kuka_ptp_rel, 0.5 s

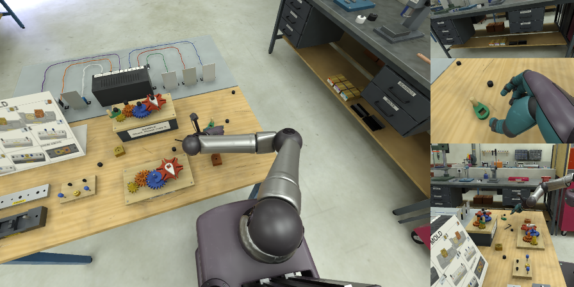R joints 33 111 76 107 16 -111 -6, 571 57 77, 71 3 -71, 5 -100 0, 30, tips 15 16 124, 15 78 125, 6 44 74, -10 40 66, -21 38 59. Torso joints 765. Base. Camera 11 142 837, 53 -9 -85, -17 -99 0

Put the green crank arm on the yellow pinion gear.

PTP_REL {A1 -0.36, A2 -1.03, A3 -0.90, A4 -0.57, A5 1.17, A6 0.86, A7 1.16}
SET_torso({t1 -1.1})
